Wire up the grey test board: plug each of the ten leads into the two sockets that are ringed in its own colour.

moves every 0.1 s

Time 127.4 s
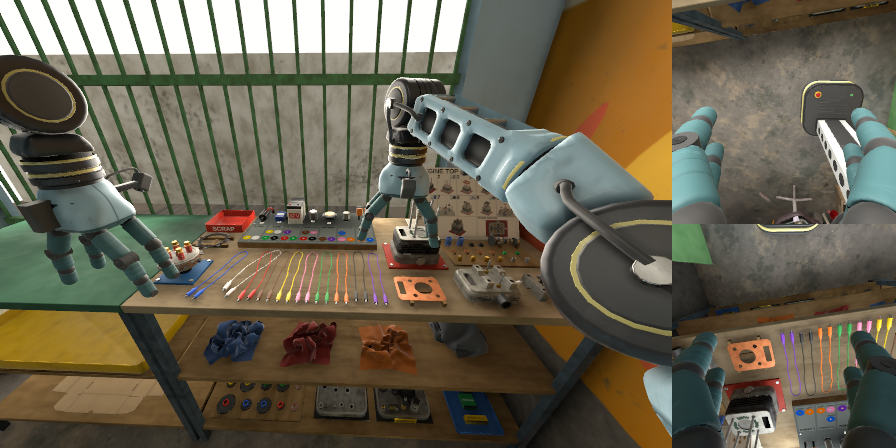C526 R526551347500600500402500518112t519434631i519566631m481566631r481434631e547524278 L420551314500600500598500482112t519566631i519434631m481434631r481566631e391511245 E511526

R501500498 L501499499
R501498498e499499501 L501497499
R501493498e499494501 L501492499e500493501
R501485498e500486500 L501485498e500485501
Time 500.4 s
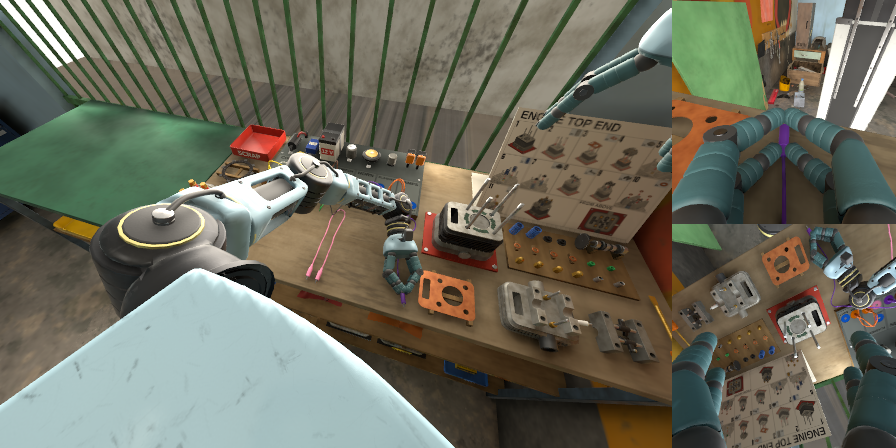C554 R585541318500600500426500567112t519434631i519566631m481566631r481434631e567514249 L539636302500526403400499500000t519506630i519494630m481491631r481509631e480578332 E543554

Lt500495499i500507497m500510496r500489496
Lt500492497i500512495m500514494r500485493
hold
hold
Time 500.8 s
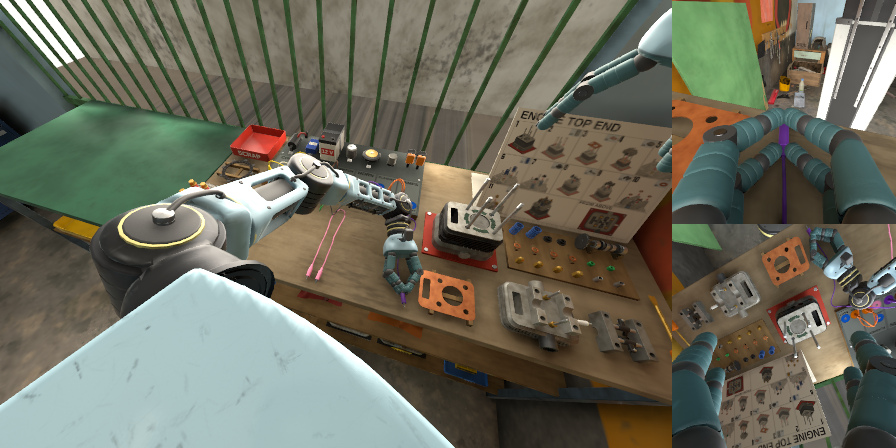C554 R585541318500600500426500567112t519434631i519566631m481566631r481434631e567514249 L539636302500525403400499500000t519506630i519494630m481491631r481508631e481578332 E543554

hold
Lt500494497i500510495m500512494r500487494
L499499498t500495498i500509496m500511495r500488495
L499497498i500508497m500510496r500489496
L499493499501500500500t500496498i500507497r500490496
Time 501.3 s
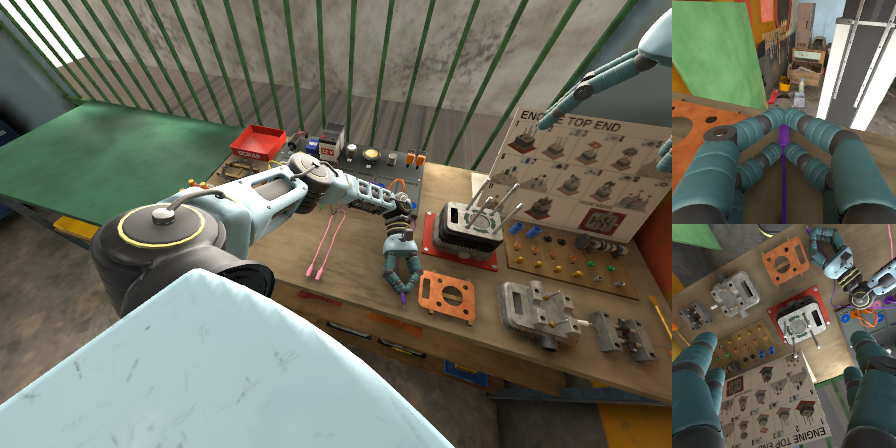C554 R585541318500600500426500567112t519434631i519566631m481566631r481434631e567514249 L539636302500526403400499500000t519506630i519494631m481491631r481508631e480578332 E543554

L500488500502500500500
L501483502504499500500m500509496
L501486501i500507497r500491496
hold
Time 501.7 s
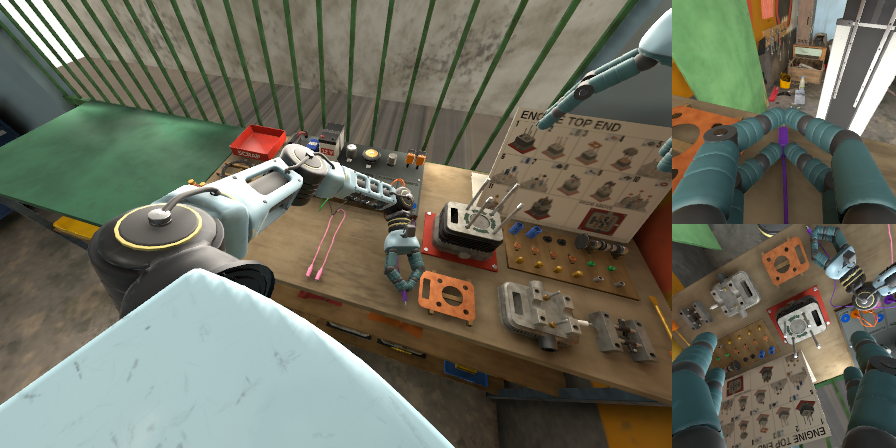C554 R585541318500600500426500567112t519434631i519566631m481566631r481434631e567514248 L539632302500529404400499499000t519506630i519494631m481491631r481508632e477574335 E543554

Li500506497
Lm500509497
hold
hold
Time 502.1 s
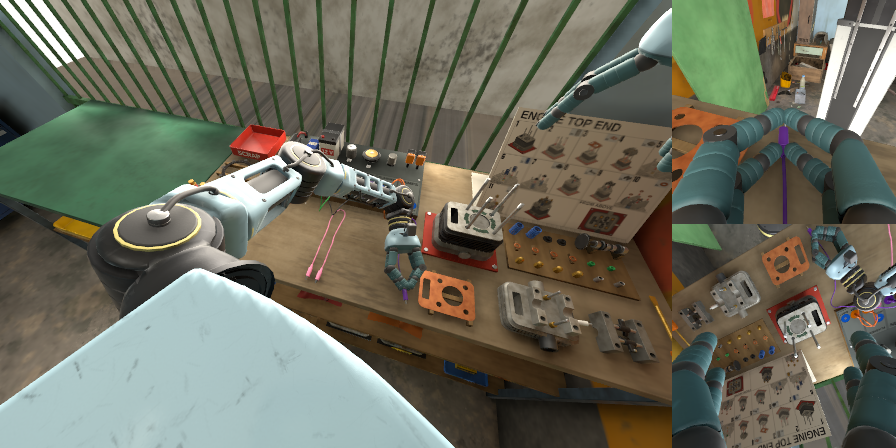C554 R585541318500600500426500567112t519434631i519566631m481566631r481434631e567514248 L539632302500529404400499499000t519506630i519494631m481491631r481508632e477574335 E543554

hold
hold
Lt500496499m500506497
hold
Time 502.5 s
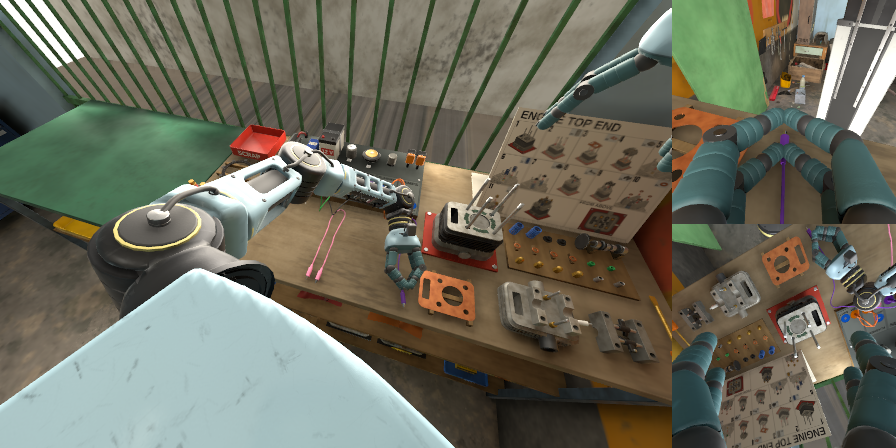C554 R585541318500600500426500567112t519434631i519566631m481566631r481434631e567514248 L539632302500529404400499499000t519506630i519494630m481494631r481506631e477574335 E543554

hold
L490485513508502500500t500497499i500504498m500504498r500496498
L481472528515503499500
L472466543521504499500t500498499
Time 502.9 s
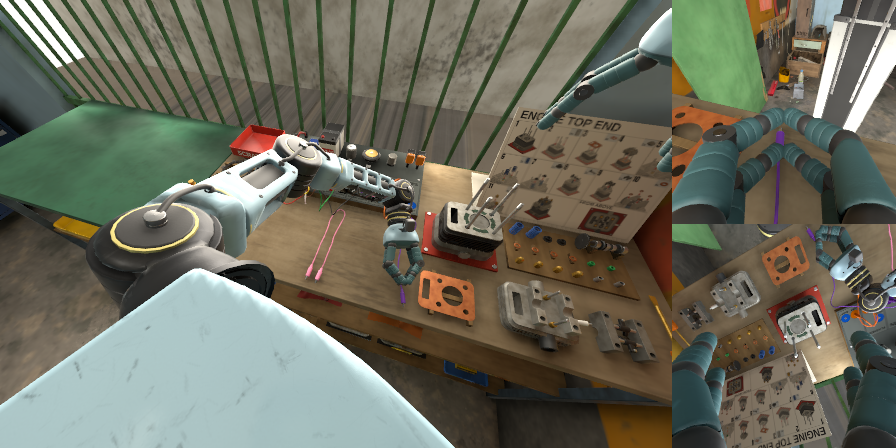C554 R585541318500600500426500567112t519434631i519566631m481566631r481434631e567514248 L537630304499533406400499500000t519506631i519493631m481493631r481506631e473569337 E543554

L468469548524505499500m500504499
L466474551525505499500
L466476552526505499500
L466478553526505499500i500504499m500504498e472464505
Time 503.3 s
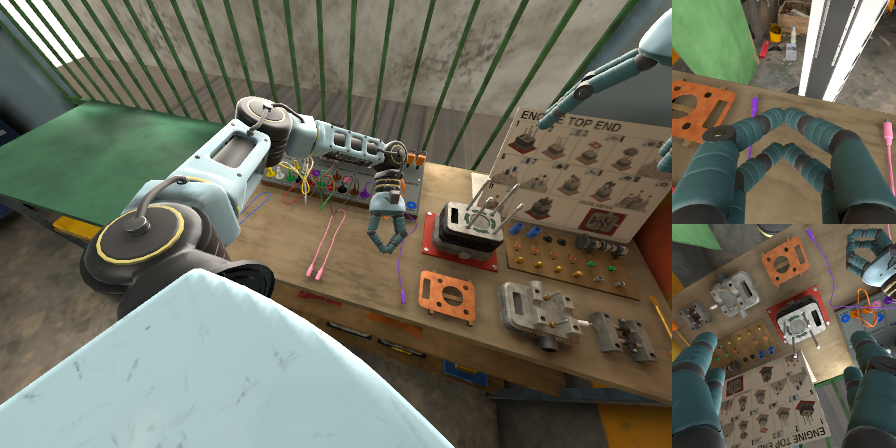C554 R585541318500600500426500567112t519434631i519566631m481566631r481434631e567514248 L526619323496560420400500506000t519506631i519493630m481493631r481506630e462556342 E543554

L466478553526506499500r500496499
L466479553526506498500m500503498
L465481552526506498500t500498499
L465484553526505497500
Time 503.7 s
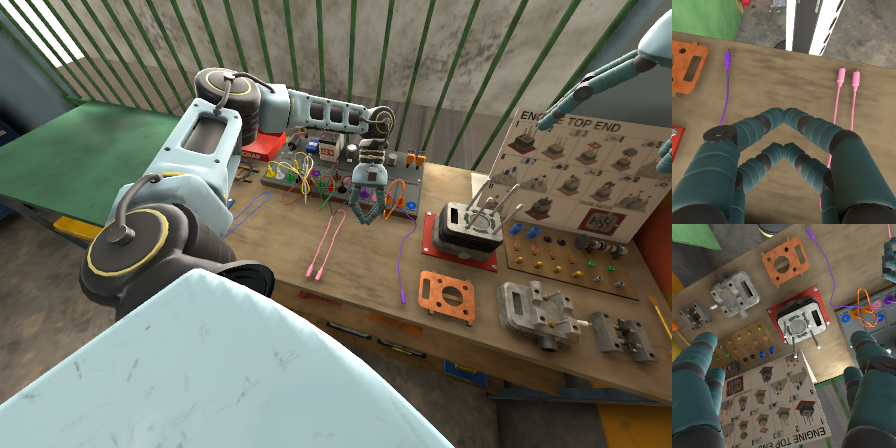C554 R585542318500600500426500567112t519434631i519566631m481566631r481434631e567513248 L516614339493579439401500511000t519506631i519493631m481493631r481506631e451546342 E543554

L464486554527505497500r500497498
L464489554527505497500i500503498
L464492554527505496500
L464495554527505496500
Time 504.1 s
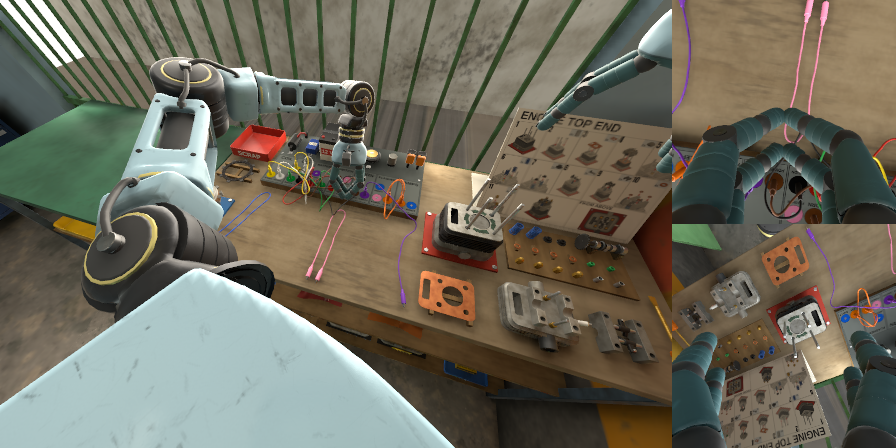C554 R585541318500600500426500567112t519434631i519566631m481566631r481434631e567513248 L502610361495595469401500517000t519506631i519493631m481493630r481506630e440542340 E543554

L464497554526506496500
L464499555526506495500
L464501555526505495500
L464501555527505494500
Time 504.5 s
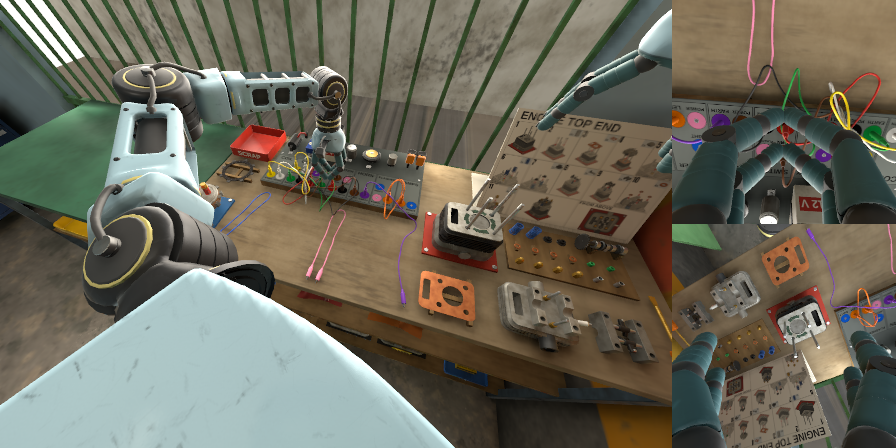C554 R585541318500600500426500567112t519434631i519566631m481566631r481434631e567513248 L492610378499600494403501523000t519506631i519493630m481493630r481506630e429543337 E543554

L465502554526505494500
L469501548523504495500
L474502539519503496500
L484500525513502497500
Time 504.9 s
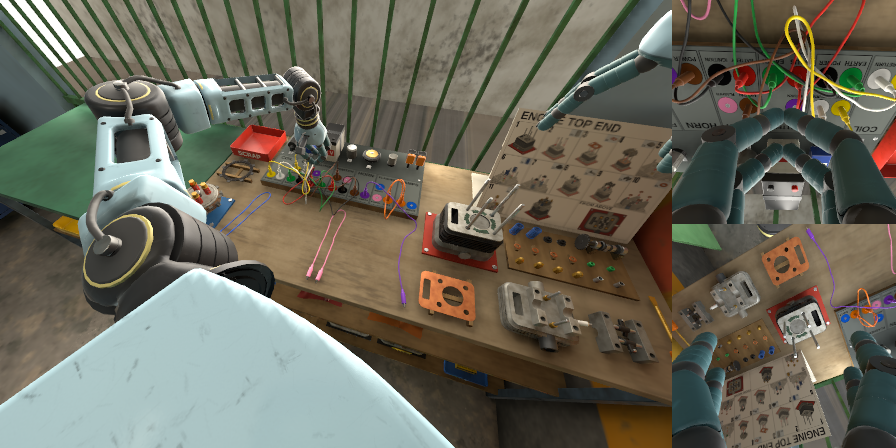C554 R585541318500600500426500567112t519434631i519566631m481566631r481434631e568513248 L480611397507597524404500528000t519506631i519493630m481493630r481506630e421546332 E543554

L492500512
hold
hold
hold
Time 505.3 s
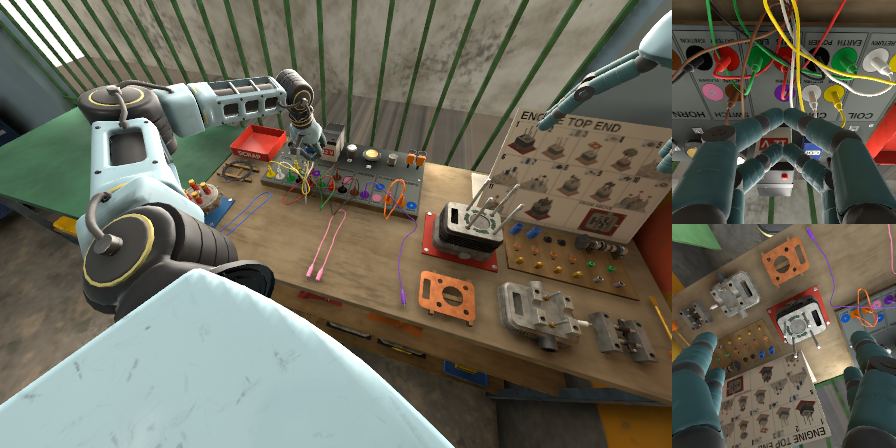C554 R585541318500600500426500567112t519434631i519566631m481566631r481434631e568513248 L478611401509595529404500529000t519506631i519493630m481493630r481506630e419547331 E543554

L511500481494498502500
L522500464487497504500t500501499i500501499m500501499r500500499e515493508
L531500449482496505500t500505500i500496500m500497500r500504500e522488512
L534500445480496506500t500507501i500493501m500494501r500507501e525488513
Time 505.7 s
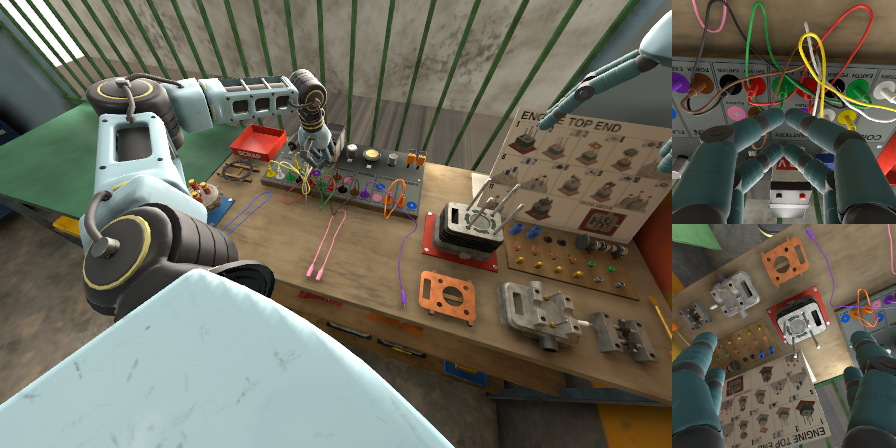C554 R585541318500600500426500567112t519434631i519566631m481566631r481434631e568514248 L485611390504599516403500526002t519509630i519492630m481491630r481508630e422545333 E543554

L534501444480496506500
L534501445479496505500
L534502445479495504500t500501500
L534502445479495504500i500500499
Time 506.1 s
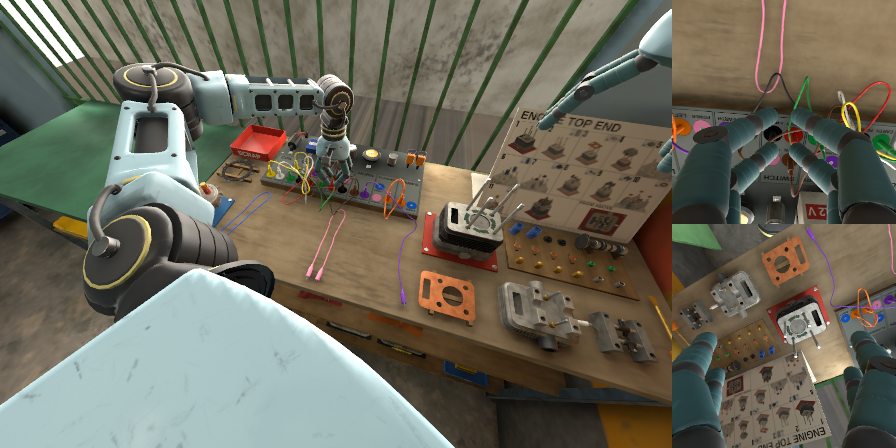C554 R585541318500600500426500567112t519434631i519566631m481566631r481434631e567514248 L496612371498600493402500521011t519514631i519487631m481487631r481513631e430543337 E543554

L535503445479495504500t500499500i500501500
L535504444479496504500
L535506444478496504500e535501509
L535506445478495503500e536503508
